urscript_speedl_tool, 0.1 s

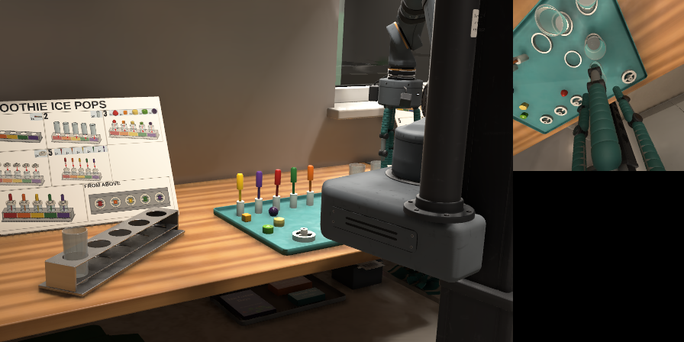R 339 318 1478, -1 100 -1, 78 1 62, 62. Base. Camera 445, 0 23 97, 100 -2 0

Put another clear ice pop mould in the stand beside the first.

speedl(in_tool([0.001, -0.006, 0.031, 0.00, 0.00, 0.00]), a=5)
rq_move(132)
set_base([0.000, 0.000, 0.00])
